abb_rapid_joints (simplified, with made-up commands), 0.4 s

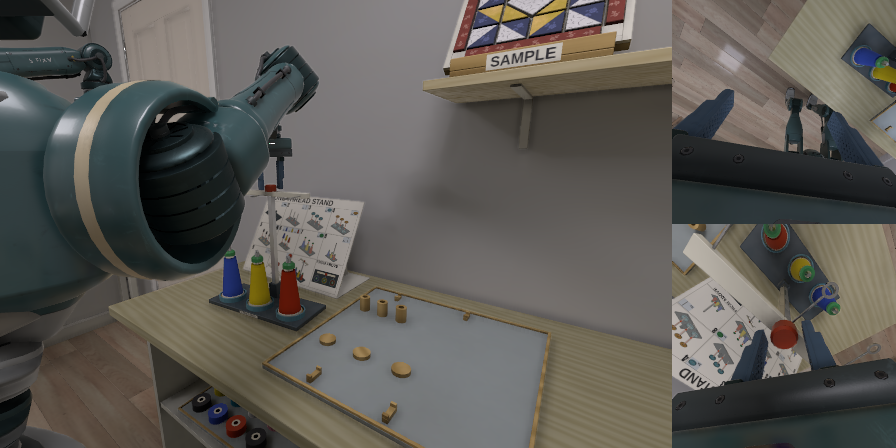R joints 120 5 -126 47 -46 89 170, 587 -88 1132, 0 1 -100, -67 74 0, 41. L joints 136 41 -118 72 -60 104 -154, 494 308 1231, 0 0 -100, 0 -100 0, 110. Torso joints 413. Base. Camera -224 -430 1217, 96 20 -22, 20 -98 -1
T_ROB_R: MoveAbsJ [119.6,4.6,-126.3,47.0,-46.2,88.8,170.0], v10, fine, tool0;
T_ROB_R: g_MoveTo 40.8;
T_ROB_L: MoveAbsJ [135.7,41.3,-118.5,72.4,-59.8,103.9,-153.7], v10, fine, tool0;
T_ROB_L: g_MoveTo 110.0;
Set_torso [413.2];
Set_base [0.0,0.0,0.0];

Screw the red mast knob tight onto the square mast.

T_ROB_R: MoveAbsJ [123.0,4.9,-124.3,45.8,-45.9,93.7,164.4], v150, fine, tool0;
